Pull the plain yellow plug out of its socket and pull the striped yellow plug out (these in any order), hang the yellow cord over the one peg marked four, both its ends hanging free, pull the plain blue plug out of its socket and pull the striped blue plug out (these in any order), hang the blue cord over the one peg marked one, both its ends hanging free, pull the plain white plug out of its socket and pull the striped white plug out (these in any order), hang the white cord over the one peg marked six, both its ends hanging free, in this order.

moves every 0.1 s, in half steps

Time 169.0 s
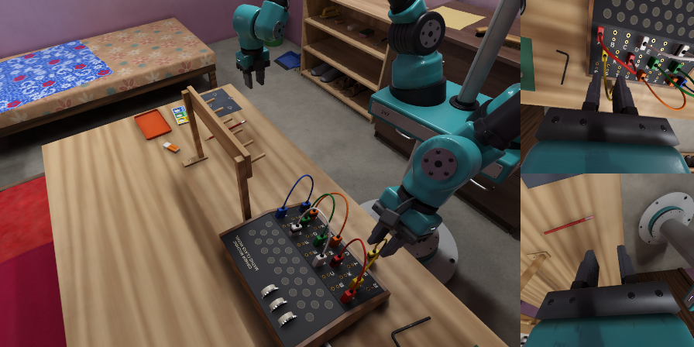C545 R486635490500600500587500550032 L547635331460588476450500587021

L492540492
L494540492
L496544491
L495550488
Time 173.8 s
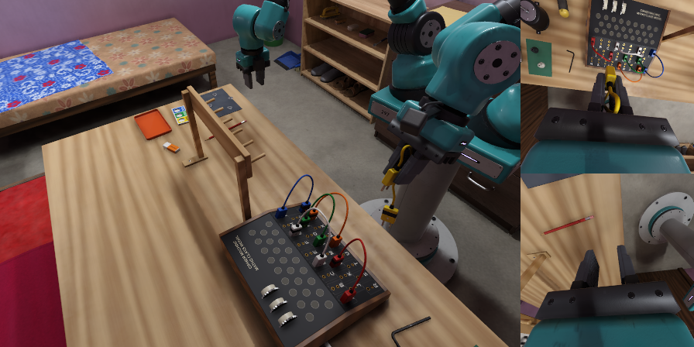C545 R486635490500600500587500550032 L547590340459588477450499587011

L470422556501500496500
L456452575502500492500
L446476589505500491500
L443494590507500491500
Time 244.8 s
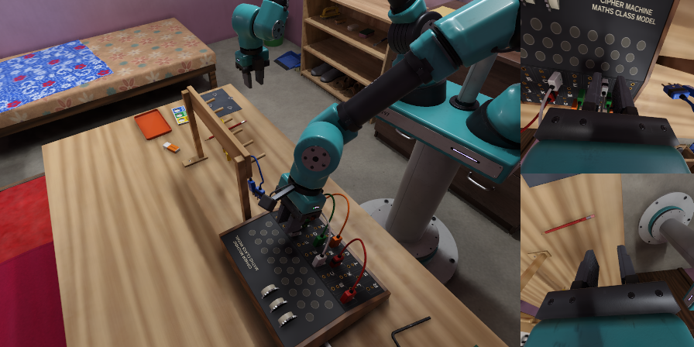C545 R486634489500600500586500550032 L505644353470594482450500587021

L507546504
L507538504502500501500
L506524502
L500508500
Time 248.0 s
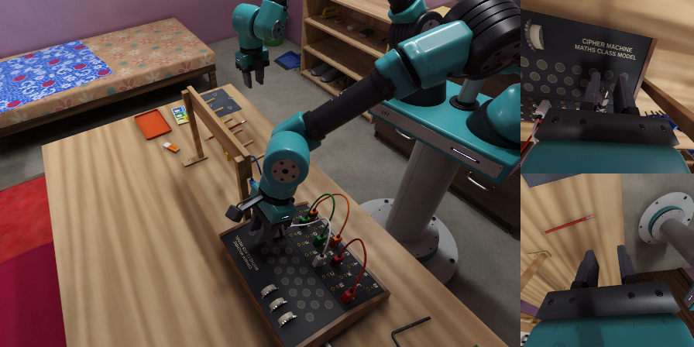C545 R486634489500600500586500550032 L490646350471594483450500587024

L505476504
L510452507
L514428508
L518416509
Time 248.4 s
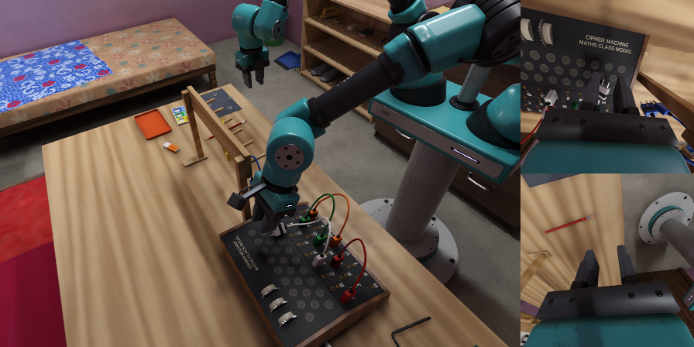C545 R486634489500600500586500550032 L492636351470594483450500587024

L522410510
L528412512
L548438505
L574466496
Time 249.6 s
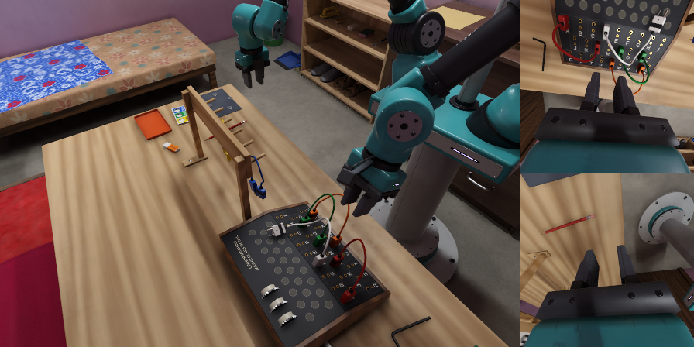C545 R486634489500600500586500550032 L538624348470594483450500587024

L524506496
L509502498
R500500500
L500500500
hold
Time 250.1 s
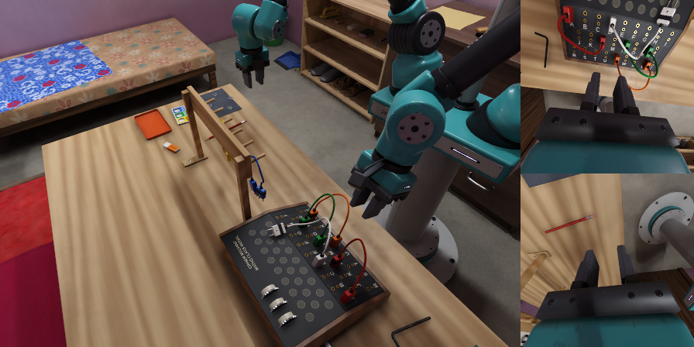C545 R486634489500600500586500550032 L542625348471594483450500587024

hold
L479492488502500501497
L455484475
L437478466500500500500
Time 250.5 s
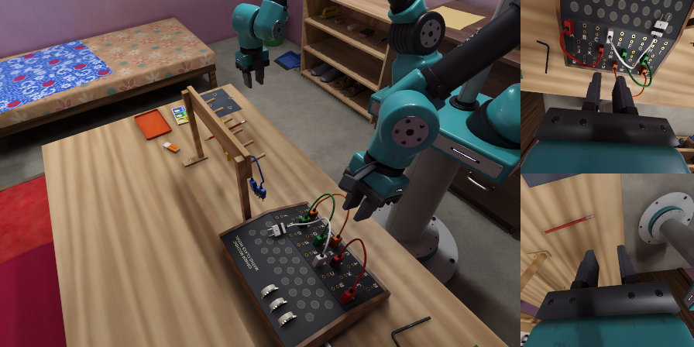C545 R486634490500600500586500550032 L536623344470594484450499587021

L428478459
L439502464
L457530475
L469550483
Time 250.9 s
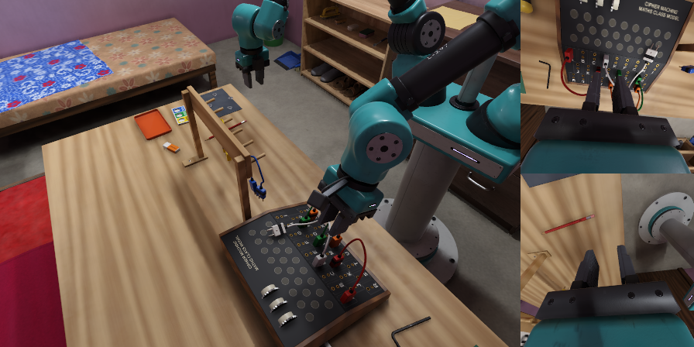C545 R486634489500600500586500550032 L524626337471594484450499587021

L475560487
L479566488
L480564488
L484554489
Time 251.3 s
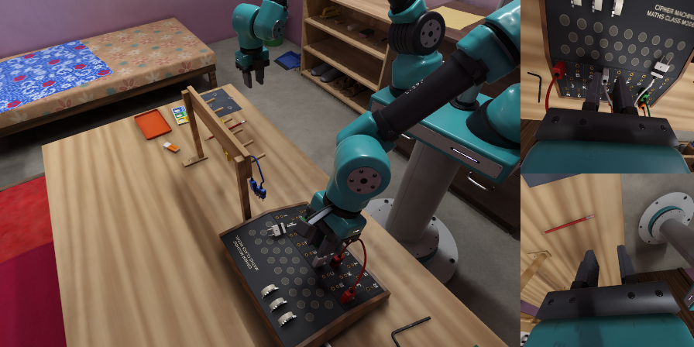C545 R486634489500600500586500550032 L519639334471594483450500587021

L488540492
L493522496
L498508499
hold
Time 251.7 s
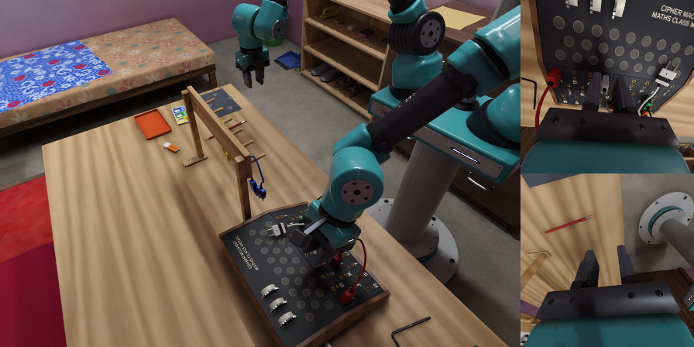C545 R486634489500600500586500550032 L518644334470594483450500587021

hold
hold
L502518501
L506538502
L507546504
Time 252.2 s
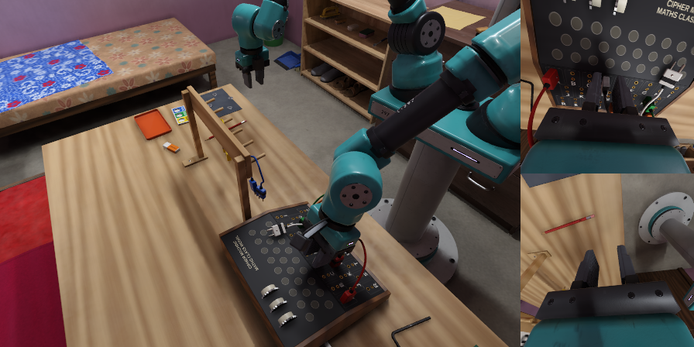C545 R486634489500600500586500550032 L518648334471594483450500587021

L505538504
L503524503
L502508501
L500500500
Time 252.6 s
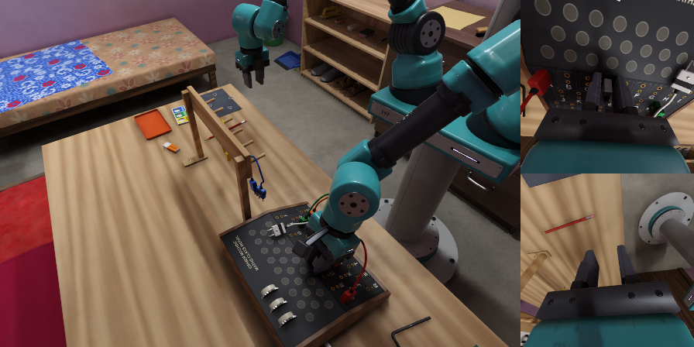C545 R486634490500600500586500550032 L519653335470594483450500587021

L500500500500502500479
hold
hold
hold
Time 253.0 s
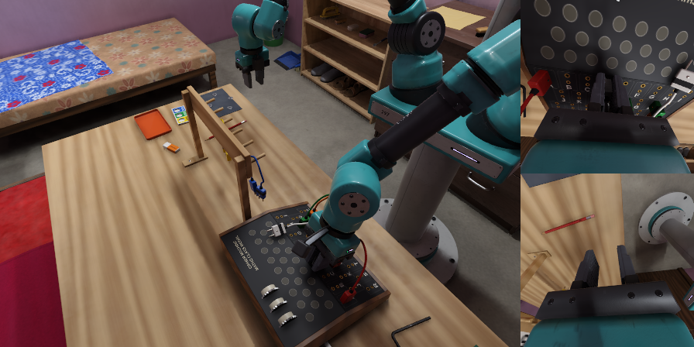C545 R486634489500600500586500550032 L519653335470594483451500587012

hold
L502492501
L506484502
L507478504
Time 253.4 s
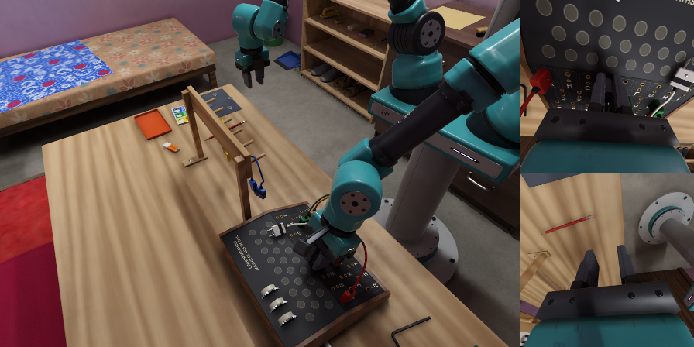C545 R486634490500600500586500550032 L519652335470594483451499587011

L509472505
L511466505
L511466505
L507478506
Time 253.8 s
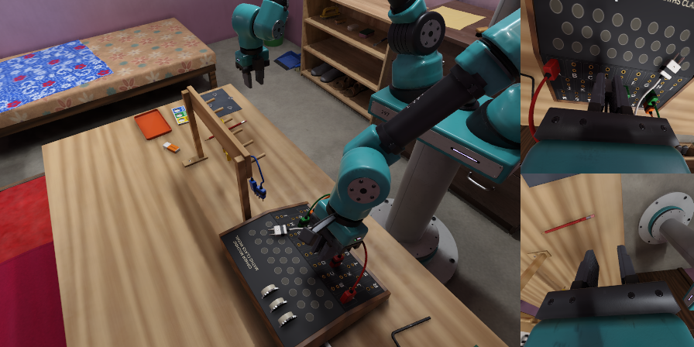C545 R486634489500600500586500550032 L522645336470594483451500587011

hold
hold
hold
L497476503
L493448510
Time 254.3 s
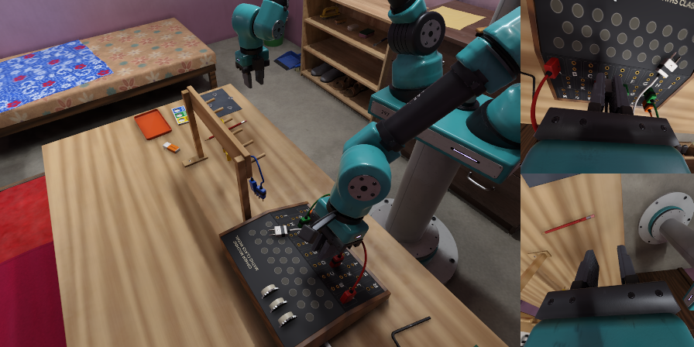C545 R486634489500600500586500550032 L521643336470594483451500587011

L481428515
L468420516
L464416517
L464412517
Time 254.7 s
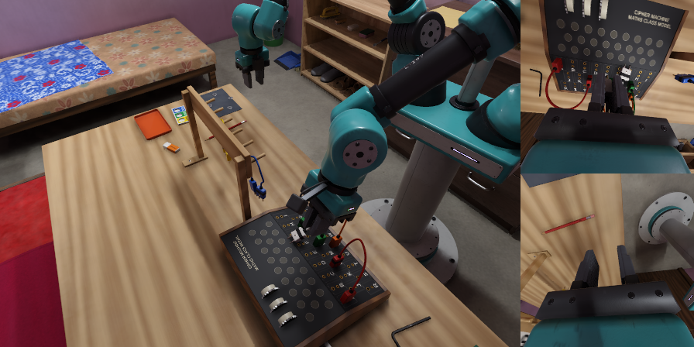C545 R486634489500600500586500550032 L516626340470594484451500587011

L467408515
L471406513
L472406511498500499500
L472404511
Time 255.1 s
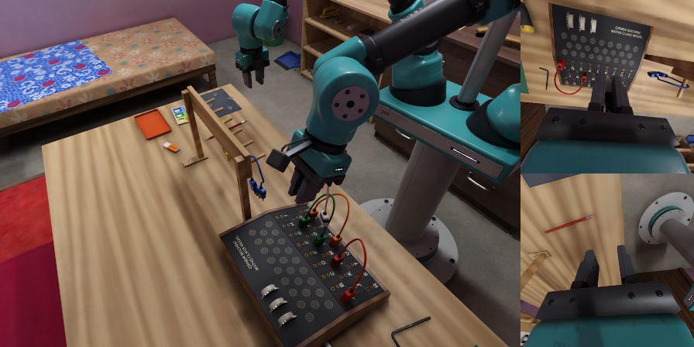C545 R486634489500600500586500550032 L509605343470594483451500587011

L473410513
L476414512
L481432509
L486454504
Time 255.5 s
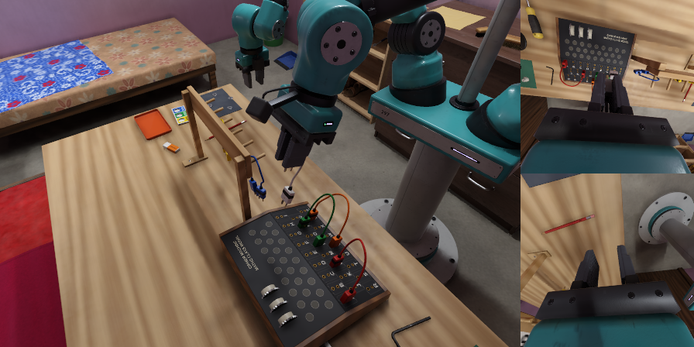C545 R486634489500600500586500550032 L504587345471594483451500587011

L491476504
hold
hold
hold
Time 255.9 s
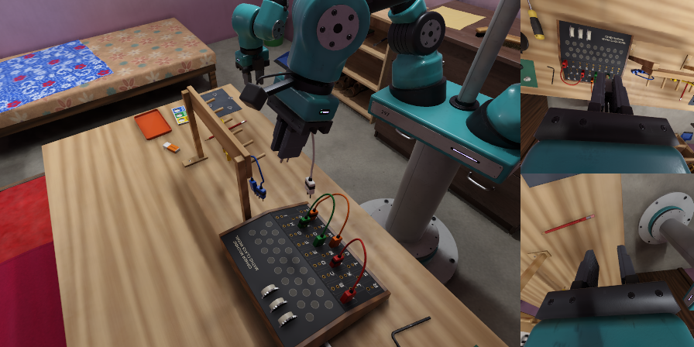C545 R486634489500600500586500550032 L503584346470594483451500587011

hold
hold
hold
hold
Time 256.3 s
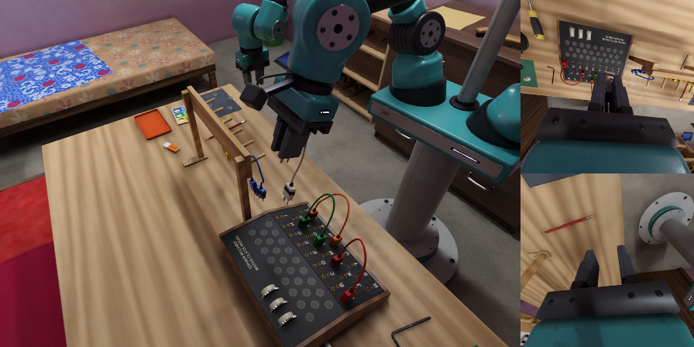C545 R486634489500600500586500550032 L503584346470594483451500587011

hold
hold
hold
hold
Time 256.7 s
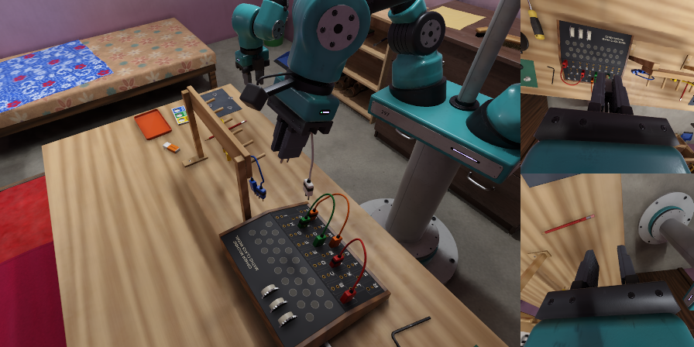C545 R486634489500600500586500550032 L503584346470594483451500587011

hold
hold
hold
hold
